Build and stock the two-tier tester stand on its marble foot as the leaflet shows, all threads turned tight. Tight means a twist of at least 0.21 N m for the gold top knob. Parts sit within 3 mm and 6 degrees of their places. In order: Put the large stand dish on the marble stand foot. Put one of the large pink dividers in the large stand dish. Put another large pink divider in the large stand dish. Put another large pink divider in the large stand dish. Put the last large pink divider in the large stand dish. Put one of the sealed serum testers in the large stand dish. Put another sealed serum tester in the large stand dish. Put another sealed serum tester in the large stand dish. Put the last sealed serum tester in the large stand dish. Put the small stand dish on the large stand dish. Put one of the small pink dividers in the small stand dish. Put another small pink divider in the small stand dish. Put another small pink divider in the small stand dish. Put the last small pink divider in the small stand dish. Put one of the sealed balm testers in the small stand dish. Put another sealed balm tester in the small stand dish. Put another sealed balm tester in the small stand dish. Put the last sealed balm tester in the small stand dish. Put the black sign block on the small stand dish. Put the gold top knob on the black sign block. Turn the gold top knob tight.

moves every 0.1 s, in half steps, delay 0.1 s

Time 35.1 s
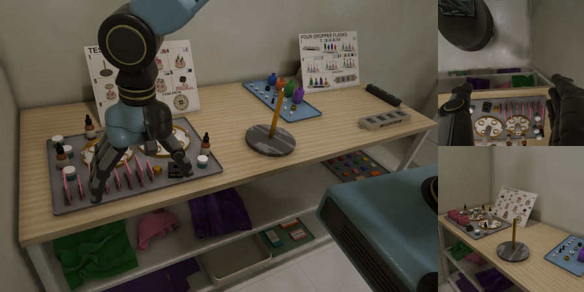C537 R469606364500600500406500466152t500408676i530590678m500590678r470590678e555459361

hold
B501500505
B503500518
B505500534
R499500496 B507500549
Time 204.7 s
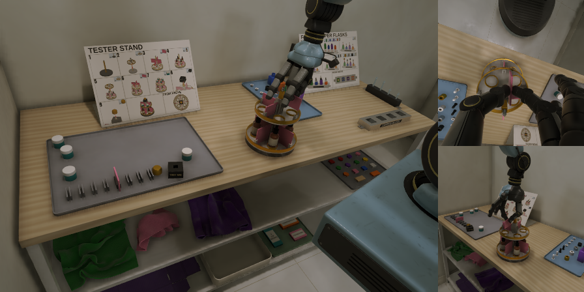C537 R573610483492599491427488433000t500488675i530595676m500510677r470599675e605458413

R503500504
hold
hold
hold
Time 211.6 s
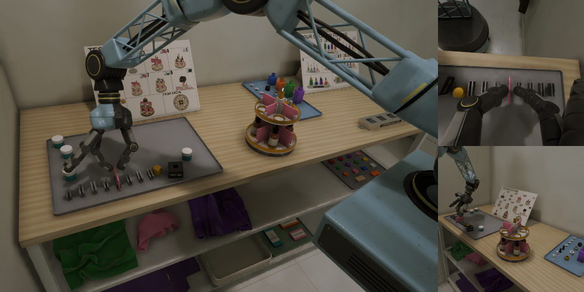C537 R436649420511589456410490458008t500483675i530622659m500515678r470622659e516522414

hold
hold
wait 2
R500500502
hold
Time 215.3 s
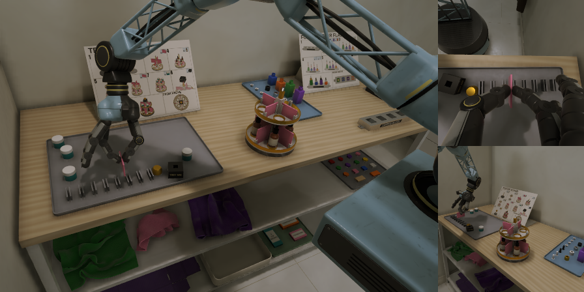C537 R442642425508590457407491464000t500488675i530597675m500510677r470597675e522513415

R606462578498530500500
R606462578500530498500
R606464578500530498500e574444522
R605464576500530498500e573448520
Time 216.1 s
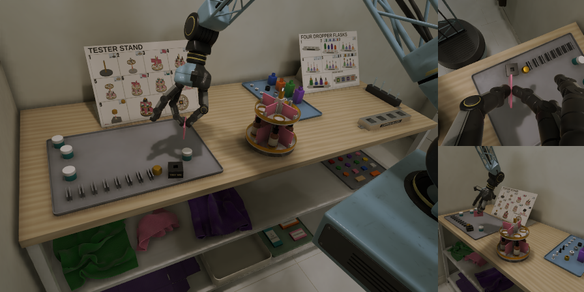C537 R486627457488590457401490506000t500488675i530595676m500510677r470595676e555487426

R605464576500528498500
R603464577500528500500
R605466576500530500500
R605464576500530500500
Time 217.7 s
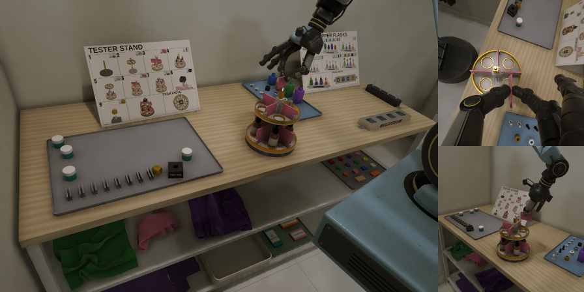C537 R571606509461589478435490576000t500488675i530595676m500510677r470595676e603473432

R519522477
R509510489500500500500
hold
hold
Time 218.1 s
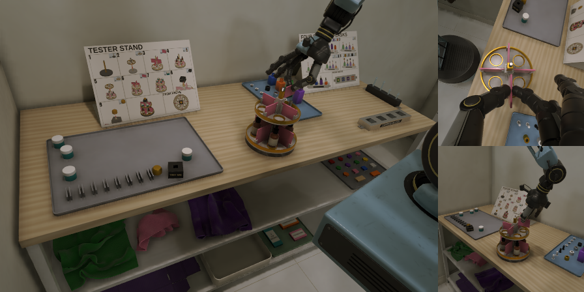C537 R576611504461590479436490576000t500488675i530595676m500510677r470595676e605472431

hold
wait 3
R495506495498500500500
R493514491496500501500
R493518493496500503500
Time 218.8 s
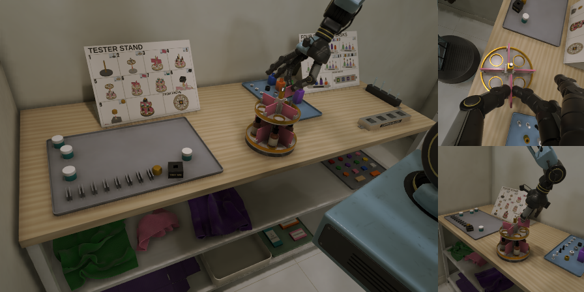C537 R576611503461590479436490576000t500488675i530595676m500510677r470595676e605472431

R497520496496500503500
R500520498496500503500e498516514
R500522500e498516514
R500520500498500502500e500512514
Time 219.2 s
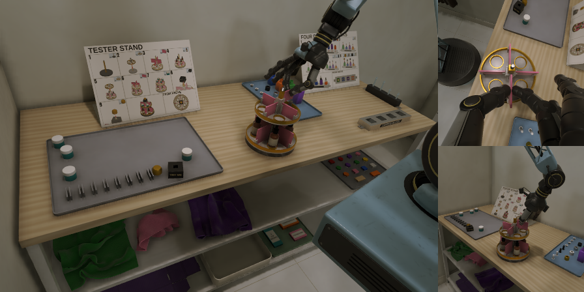C537 R575615502459588476436491576000t500488675i530595676m500510677r470595676e605475434

R500520500
R500524500502500500500
R498526500
R500520498504500497500
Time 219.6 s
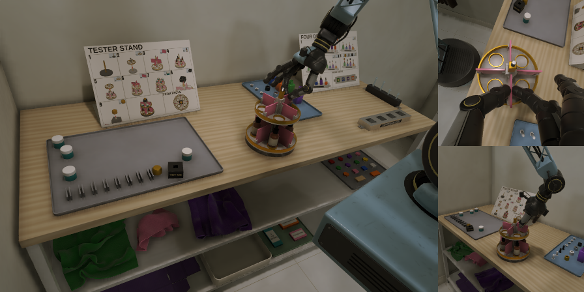C537 R575620502459588476436491576000t500488675i530595676m500510677r470595676e604478437

R500516498
R500508498502500498500
hold
hold
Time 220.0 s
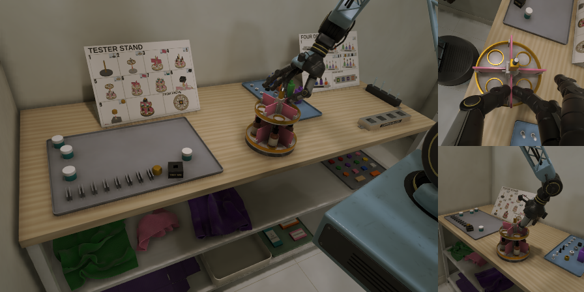C537 R575623502460589477436491576000t500488675i530595676m500510677r470595676e604479438

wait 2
Rt500505498m500492497
Rt500499500m500499500
Rm500501500
hold
Rt500499500m500501500
hold
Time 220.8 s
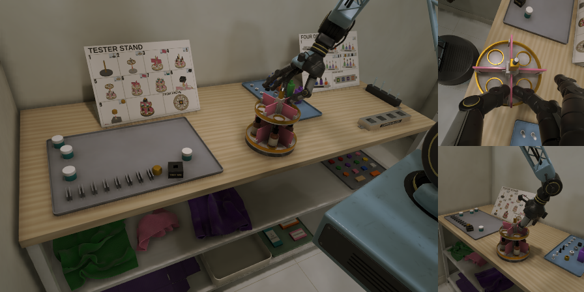C537 R575623502460589477436491576002t500487675i530595676m500512678r470595676e604478438

Rt500498500m500501500
Rm500501499
hold
Rt500499500i500512494m500501500r500512494
Rt500499500i500517491m500502501r500517491
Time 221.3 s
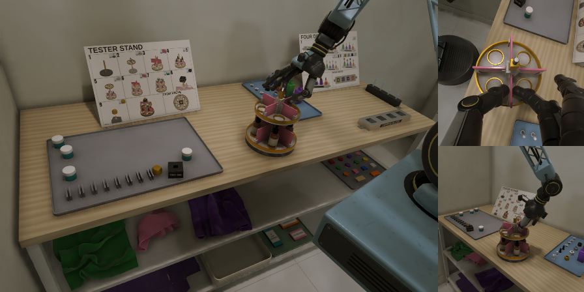C537 R575623502460589477436491576005t500485675i530595676m500513677r470595676e604478438

Rt500499500i500517490r500517490
Rt500499500i500515489r500516489
Ri500513490r500513491
Ri500510492r500510493
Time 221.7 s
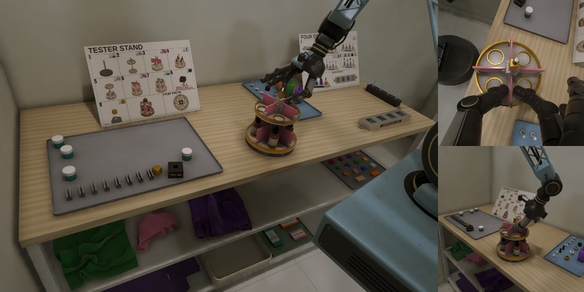C537 R575623502460589477436491576007t500484675i530616664m500514678r470616664e604478438

R500490500t500496500i500506495m500504500r500506495
R498472502t500492500m500507500
R490446516t500490500m500510500
R477418536t500488500i500501499m500511500r500503497
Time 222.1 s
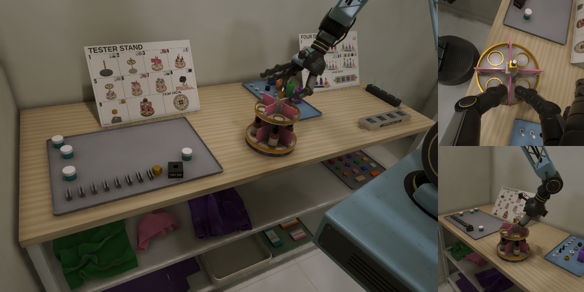C537 R575620503460589477436491576017t500479676i530624658m500519678r470622659e604477436

R456408545500498500500t500488500m500512500
R433410538500496500500
R411438512498494502500
R394482476498492502500
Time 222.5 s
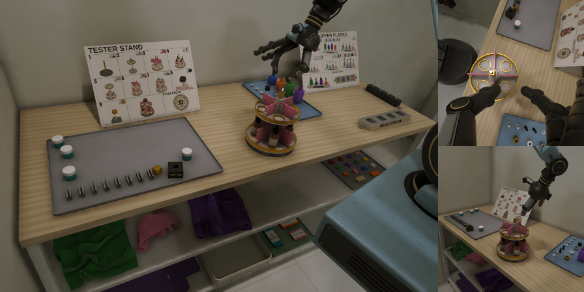C537 R564601511461589477435491575041t500467676i530625657m500531678r470622659e600474432

R386518449498490502500e452502490
R385532439499490504500e450504491
R386534437499490504500
R390534436499488504500
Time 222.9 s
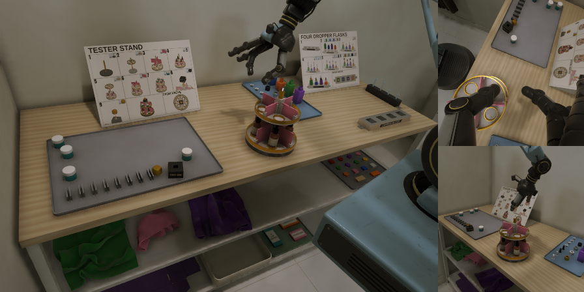C537 R540604501461588473430490571043t500466676i530625657m500532678r470622659e591474430

R388534437498488502500
R386534437498490502500
R386534437498490502500
R389534439499490504500
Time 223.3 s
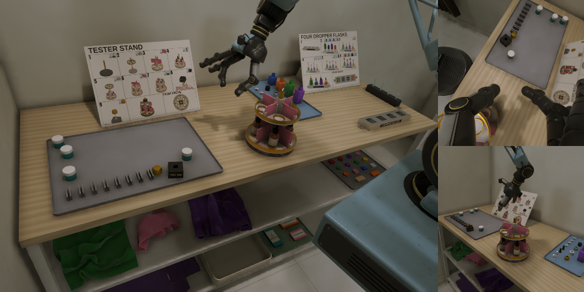C537 R517612488462587469424490565044t500466676i530625657m500532678r470622659e581476430

R389534439499490504500
R389534439499490504500e441526496
R388534437498490502500
R388534437498490502500
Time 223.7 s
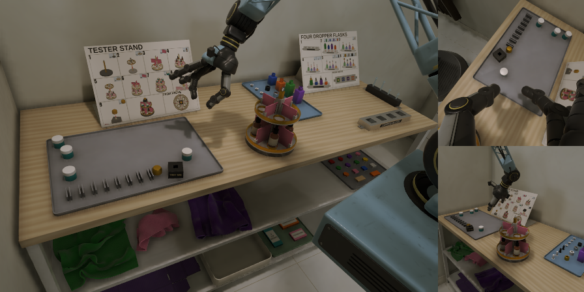C537 R493619475463586464420490559044t500466676i530625657m500532678r470622659e569481430

R388534437498490502500
R389532439499490504500
R388534437499490504500
R388534437499490504500
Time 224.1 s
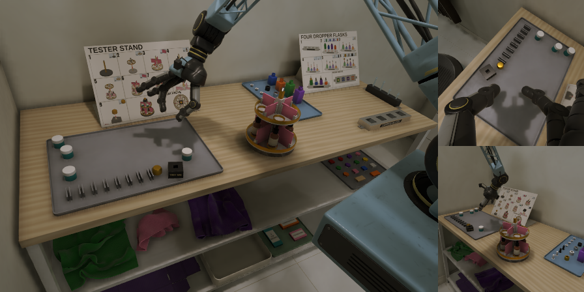C537 R469626462465585460416490553044t500466676i530625657m500532678r470622659e556489429

R389534439499490504500e429550486
R389534439498490502500
R389536439498490502500
R389534439499490504500
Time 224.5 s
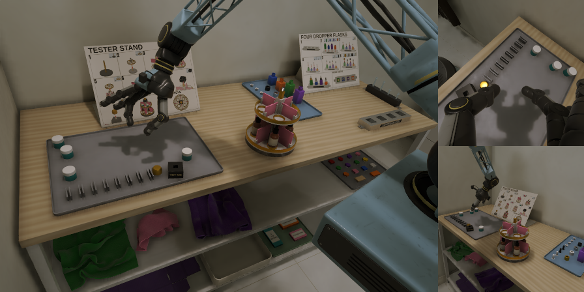C537 R445633449467583456412490546044t500466676i530625657m500532678r470622659e541500426

R389534439499490504500
R388534437499490504500
R388536437498490502500
R389534441498490502500
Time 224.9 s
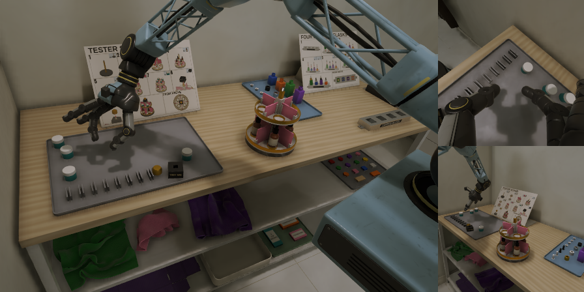C537 R422641436470582452408489539044t500466676i530625657m500532678r470622659e526515423

R398534446499492504500
R417536455499494504500
R445534469
R472530486
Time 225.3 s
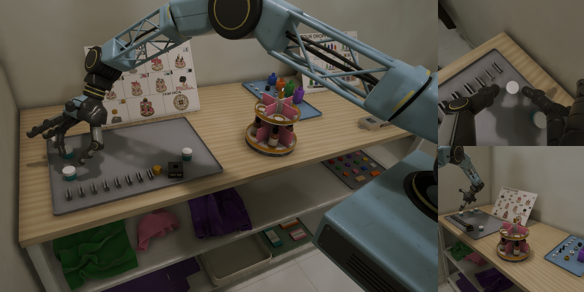C537 R402648425472581449406489533044t500466676i530625657m500532678r470622659e513534416

R492522497e491518495
R500510502498500502500e498508498
hold
hold
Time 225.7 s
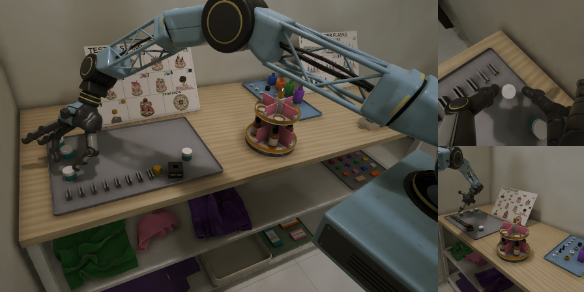C537 R400652424472581448406488533044t500466676i530625657m500532678r470622659e510541414

hold
hold
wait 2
R500510500
R500520500
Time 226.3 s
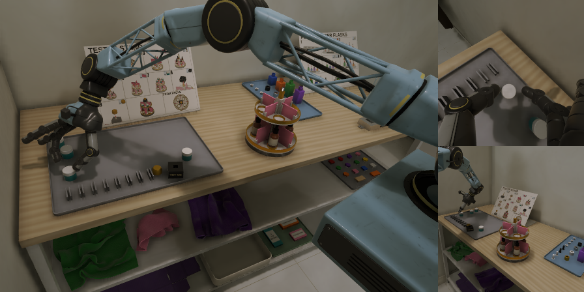C537 R400652424471581448406488533044t500466676i530625657m500532678r470622659e511541415

R502530498
R502530498
R500524500
R500516502
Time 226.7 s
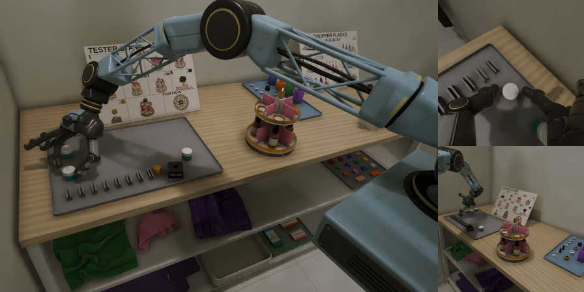C537 R400658424472581448406488533044t500466676i530625657m500532678r470622659e510544415

R500508500
hold
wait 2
Rt500503500m500497500r500502498
Rt500506500m500493500
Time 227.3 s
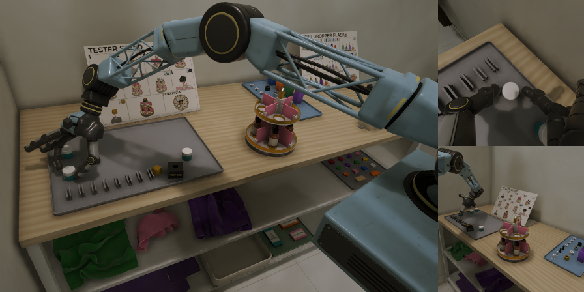C537 R400660424471581448406488533044t500466676i530625657m500532678r470622659e510546415

Rm500495500
Rt500504500m500495500r500503497
Rt500504500m500495500
Rt500502500i500499501m500495499r500503497
Rt500507498i500494505m500488496r500500499
